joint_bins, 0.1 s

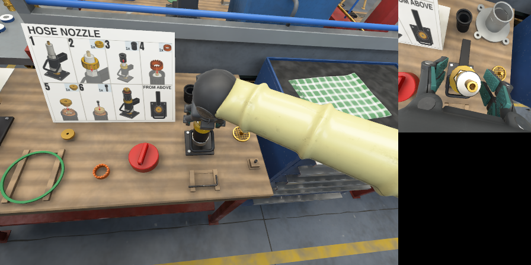R joints 149 60 30 116 -93 -62 -117, 723 -432 143, 42 -13 -90, -27 -96 1, 78. Torso joints 553. Camera 402 -285 599, 50 -22 -84, -24 -96 11

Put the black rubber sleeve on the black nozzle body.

129 125 130 124 135 123 133 177 128
